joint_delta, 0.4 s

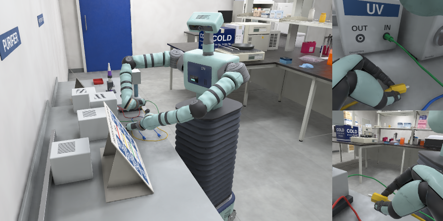R joints 82 52 -110 94 -109 137 25, 293 -318 934, -37 -64 -68, -93 26 26, 3, tips 14 29 104, 13 50 105, 6 37 54. L joints 70 12 -88 65 -92 11 -138, 451 -195 866, -38 -67 -64, -88 47 3, 2, tips 13 -28 104, 14 -48 105, 5 -37 55. Torso joints 296. Base. Camera 1218 1000 1582, -61 -69 -39, -76 66 1

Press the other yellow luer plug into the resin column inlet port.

R528499522544495484486497t500505498i501495499m500500500 L513605563601616605391498t501492497i501509497m500500499 B500500500
